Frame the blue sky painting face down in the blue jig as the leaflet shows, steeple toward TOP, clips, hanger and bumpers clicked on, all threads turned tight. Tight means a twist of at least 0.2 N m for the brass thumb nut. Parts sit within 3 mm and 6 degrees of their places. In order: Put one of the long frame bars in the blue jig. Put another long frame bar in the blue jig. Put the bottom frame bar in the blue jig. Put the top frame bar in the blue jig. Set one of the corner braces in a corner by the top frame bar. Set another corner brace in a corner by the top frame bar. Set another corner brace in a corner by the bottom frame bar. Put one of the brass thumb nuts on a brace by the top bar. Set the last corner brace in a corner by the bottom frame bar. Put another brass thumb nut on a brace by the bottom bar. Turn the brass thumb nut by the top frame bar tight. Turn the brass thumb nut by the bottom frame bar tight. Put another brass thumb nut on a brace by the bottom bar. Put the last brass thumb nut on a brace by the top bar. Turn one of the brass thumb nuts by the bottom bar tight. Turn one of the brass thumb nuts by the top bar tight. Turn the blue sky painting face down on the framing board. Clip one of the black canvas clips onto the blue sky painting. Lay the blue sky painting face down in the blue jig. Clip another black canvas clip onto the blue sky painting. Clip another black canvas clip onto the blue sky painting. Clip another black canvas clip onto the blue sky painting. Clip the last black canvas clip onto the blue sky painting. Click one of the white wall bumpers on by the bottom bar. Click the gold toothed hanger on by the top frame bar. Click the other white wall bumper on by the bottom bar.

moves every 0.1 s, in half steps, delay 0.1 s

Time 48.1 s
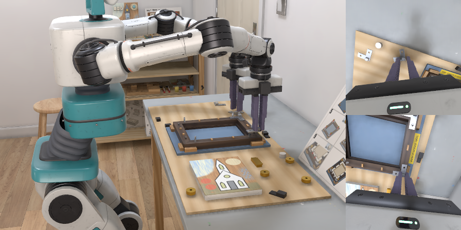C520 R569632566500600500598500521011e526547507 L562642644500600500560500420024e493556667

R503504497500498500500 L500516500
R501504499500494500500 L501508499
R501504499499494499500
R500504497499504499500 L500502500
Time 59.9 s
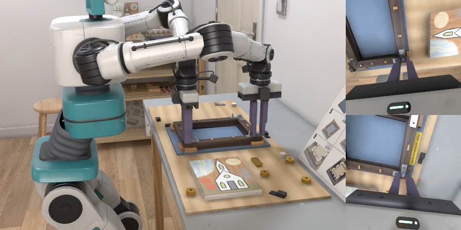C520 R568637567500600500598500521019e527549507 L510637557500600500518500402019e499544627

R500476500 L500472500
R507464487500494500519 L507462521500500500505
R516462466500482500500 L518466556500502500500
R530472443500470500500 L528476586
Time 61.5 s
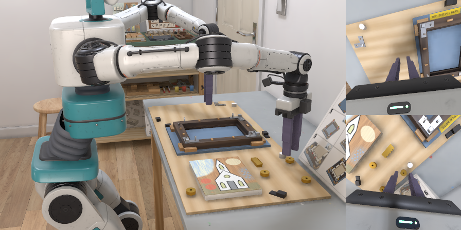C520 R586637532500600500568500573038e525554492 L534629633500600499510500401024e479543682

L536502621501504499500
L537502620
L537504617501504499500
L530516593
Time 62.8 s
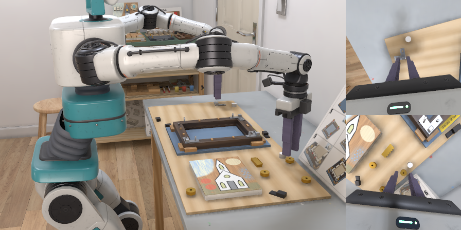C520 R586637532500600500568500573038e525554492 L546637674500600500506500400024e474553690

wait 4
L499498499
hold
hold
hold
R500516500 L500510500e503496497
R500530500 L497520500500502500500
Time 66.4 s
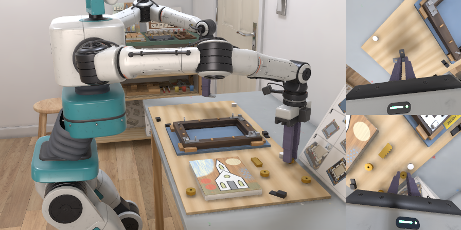C520 R586643532500600500568500573023e525557493 L531627649500600501457501410011e470545691

L439500393499560501500
L440500395499560501500
L439502396499560501500
L440502398499558501500e542488451
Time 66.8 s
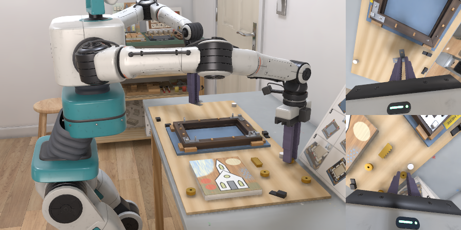C520 R586643532500600500568500573023e525557493 L517627626501600501421501438011e476543686

L442500402499556501500
L453502419499548501500
L465508441499536501500
L481512468499518501500
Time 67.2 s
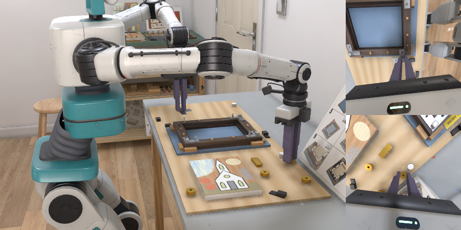C520 R586643532500600500568500573023e525557493 L505628606501600501403501476011e485541675

L494512489
hold
L501502501
hold
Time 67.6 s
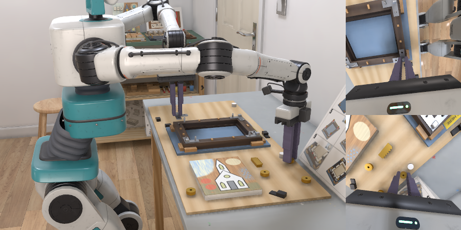C520 R586643532500600500568500573023e525557493 L503630601500600500401500484011e487542672

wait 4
L499502501
L499506504500498500500
L499506504
L499506501
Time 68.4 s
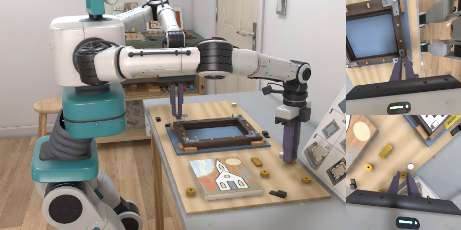C520 R586643532500600500568500573023e525557493 L503630602500600500401500483011e487543673

L500508500
L500510500
L500512500
L500514500
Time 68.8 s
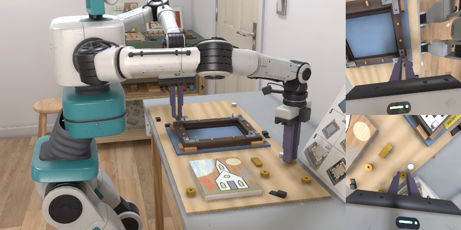C520 R586643532500600500568500573023e525557493 L502632602500600500402500483011e487544673

L500516500
L501514499
L501512499
L500512500
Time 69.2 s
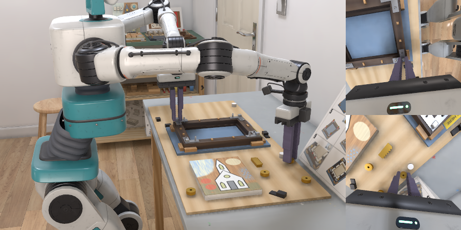C520 R586643532500600500568500573023e525557493 L502635602500600500402500483011e488545672

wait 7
L500502500500500500510
L500502500500500500508
hold
hold
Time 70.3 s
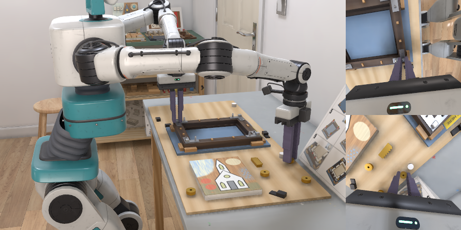C520 R586643532500600500568500573023e525557493 L502636602500600500402500483011e488546672

hold
hold
R500490500 L500492500
R500474500 L500476500
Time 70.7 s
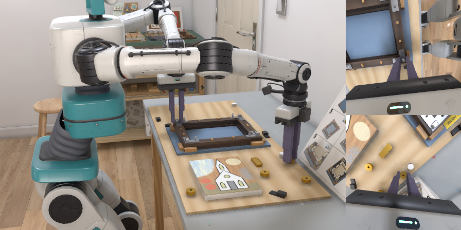C520 R586643532500600500568501573023e525557493 L502637602500600500402500483019e488546672

R500448503 L499470501500486500513
R496426507 L496476501500460500500e493478502
R488428527500498500500 L496482504500434500500e492476500
R475452557500494500500 L492486506500416500500
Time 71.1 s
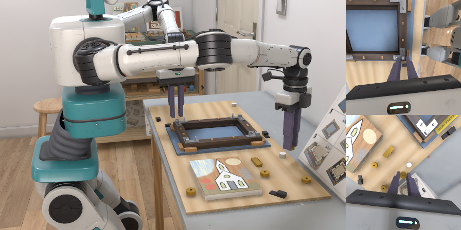C520 R586631533500600500569500573023e525552492 L502631602500600500407500463019e487543673

R466478584499492501500 L487490510500408500500
R459492602499492501500 L485492513500406500500
R454498611501492501500 L482494516500404500500e485482513
R452500612503492500500 L478498517500404500500e482480513
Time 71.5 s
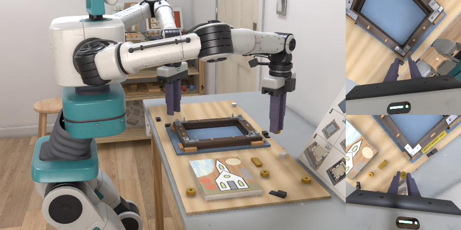C520 R578626553499600499564501577023e526548499 L499629605500600500452500412032e484539674

R452502612501492499500 L479498516500404500500e482482513
R454502614500490500500 L482500513499404501500e485486510
R454500614501490501500 L485500513499404501500
R454500611501492501500 L485500513500404500500
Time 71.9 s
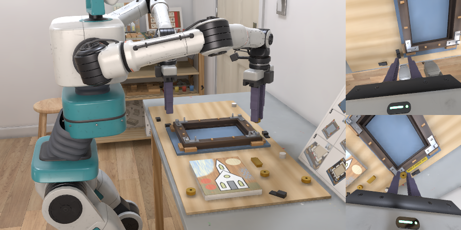C520 R567626578499600499559501581023e527547514 L495629608500600499523500403032e481535677

R455500610501492499500 L486500512500404500500
R455500610501492499500 L486500512500406500500
R459500597500492500500 L486500512501416501500e489482500
R466504578500494500500 L489500509501430501500
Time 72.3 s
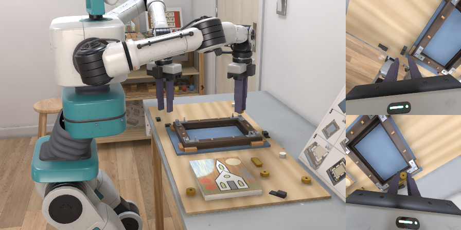C520 R557626602499600500554501584023e525549533 L492629611500600499581499441032e478533679

R478508551 L492500506500448500500
R492512523501498499500 L494500503500468500500
R501510504 L497500503500484500500
R501504499 L500500500500494500500
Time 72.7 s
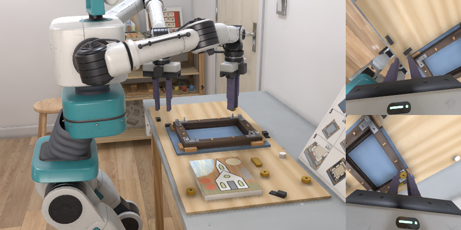C520 R553628611500600499551501586023e521551544 L490629612500600500596500472032e476531679

L500500500500498500500
hold
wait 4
R501502499
R501504499
